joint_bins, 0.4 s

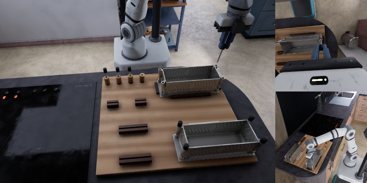R joints -43 12 90 0 78 43, 422 334 203, 0 0 -100, 0 100 0, 13. Torso joints 555. Base. Camera 990 -39 626, -65 3 -76, 8 100 -2

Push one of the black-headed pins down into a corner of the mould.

128 128 133 127 121 128 1 128 128 128 128
